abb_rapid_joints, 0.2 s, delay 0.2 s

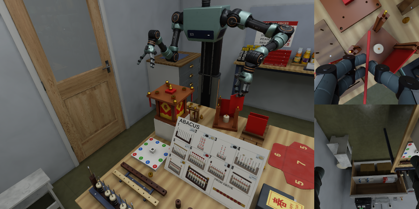R joints 16 0 126 0 -107 -90, 541 -238 378, 56 0 -83, 0 100 0, 126, tips 0 -75 146, 12 74 147, -12 74 147. L joints -17 73 109 73 -63 73, 430 441 249, 24 -15 -96, -56 -83 -1, 0, tips 0 9 145, 12 -6 146, -12 -6 147. Torso joints 935. Base. Camera 1465 702 795, -63 -58 -52, -64 76 -8
T_ROB_R: MoveAbsJ [16.0,0.4,125.6,0.3,-107.1,-89.7], vmax, fine, tool0;
T_ROB_R: g_MoveTo 126.1;
T_ROB_R: Set_thumb [0.0,-74.9,145.6];
T_ROB_R: Set_index [11.5,73.7,146.7];
T_ROB_R: Set_middle [-11.5,73.7,146.7];
T_ROB_L: MoveAbsJ [-17.2,73.1,108.9,72.5,-63.2,73.2], vmax, fine, tool0;
T_ROB_L: g_MoveTo 0.0;
T_ROB_L: Set_thumb [0.0,8.8,144.7];
T_ROB_L: Set_index [11.5,-6.5,146.0];
T_ROB_L: Set_middle [-11.5,-6.5,146.5];
Set_torso [934.5];
Set_base [0.0,0.0,0.0];

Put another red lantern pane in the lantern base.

T_ROB_R: MoveAbsJ [16.0,0.4,125.6,0.4,-107.1,-89.7], vmax, fine, tool0;
T_ROB_R: Set_index [11.5,73.6,146.8];
T_ROB_R: Set_middle [-11.5,73.6,146.8];
T_ROB_L: MoveAbsJ [-7.9,58.1,124.7,48.0,-84.8,113.3], vmax, fine, tool0;
T_ROB_L: g_MoveTo 0.2;
T_ROB_L: Set_thumb [0.0,-10.4,134.5];
T_ROB_L: Set_index [11.5,7.2,139.1];
T_ROB_L: Set_middle [-11.5,9.7,138.8];
Set_base [0.2,-0.1,0.0];
